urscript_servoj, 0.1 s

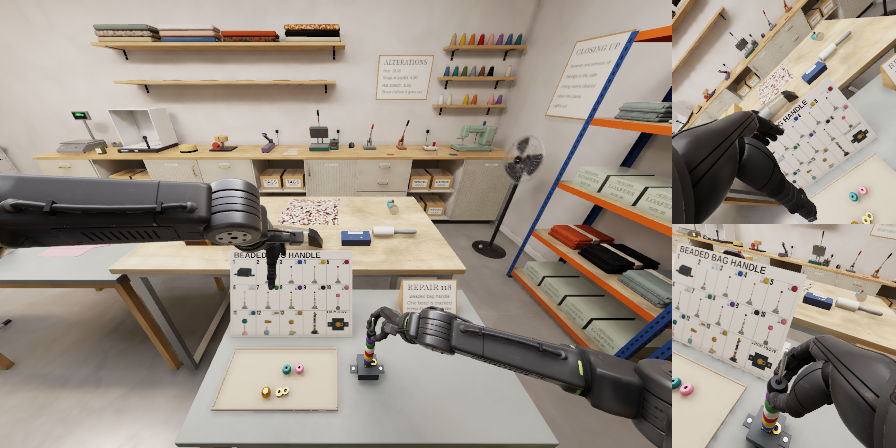R joints 59 54 -85 113 35 -40 88, 509 -108 185, 0 50 -87, 100 0 0, 19, tips 12 24 104, 20 55 105, 5 56 105, -9 36 47, -18 35 43. L joints 127 40 -113 118 78 -70 80, 502 112 424, 0 0 -100, -100 0 0, 81, tips 13 10 103, 18 -89 104, 3 -90 105, -11 -90 102, -24 -88 86. Torso joints 821. Base. Camera 145 -2 736, 86 -2 -51, -2 -100 0
servoj([1.0378, 0.9418, -1.4834, 1.9746, 0.6068, -0.7024, 1.5286]) # right
rq_move(194) # right
set_thumb([0.012, 0.024, 0.104]) # right
set_index([0.020, 0.055, 0.105]) # right
set_middle([0.005, 0.056, 0.105]) # right
set_ring([-0.009, 0.036, 0.047]) # right
set_little([-0.018, 0.035, 0.043]) # right
servoj([2.2173, 0.6992, -1.9807, 2.0652, 1.3677, -1.2130, 1.4032]) # left
rq_move(0) # left
set_thumb([0.013, 0.010, 0.103]) # left
set_index([0.018, -0.089, 0.104]) # left
set_middle([0.003, -0.090, 0.105]) # left
set_ring([-0.011, -0.090, 0.102]) # left
set_little([-0.024, -0.088, 0.086]) # left
set_torso([0.821])
set_base([0.000, 0.000, 0.0000])

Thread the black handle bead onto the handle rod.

servoj([1.0261, 0.9388, -1.4825, 1.9691, 0.5915, -0.6982, 1.5346]) # right
rq_move(242) # right
set_thumb([0.014, 0.038, 0.100]) # right
set_index([0.019, 0.047, 0.103]) # right
set_middle([0.004, 0.049, 0.102]) # right
